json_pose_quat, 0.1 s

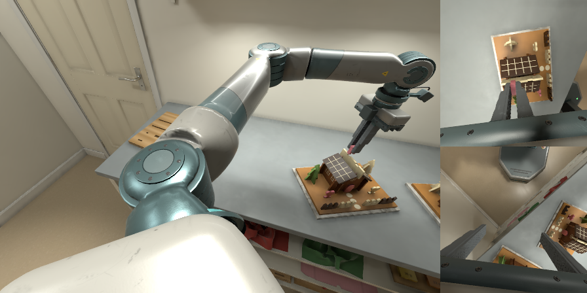R 601 -25 300, 0 0 -100, 0 100 0, 128. L 672 331 177, -1 0 -100, -27 -96 1, 11. Base. Head 69 43. Camera 87 79 600, 26 68 -68, 93 -36 0
{"right": {"position": [0.601, -0.025, 0.300], "rotation": [0.001, -0.001, -1.000, 0.001], "gripper": 0.128}, "left": {"position": [0.672, 0.331, 0.177], "rotation": [0.002, 0.991, -0.135, -0.004], "gripper": 0.011}, "base": [0.000, 0.000, 0.000], "head": [1.205, 0.751]}

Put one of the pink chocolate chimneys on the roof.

{"right": {"rotation": [0.000, -0.001, -1.000, 0.000]}, "left": {"position": [0.672, 0.331, 0.170], "rotation": [0.003, 0.991, -0.136, -0.004], "gripper": 0.007}}
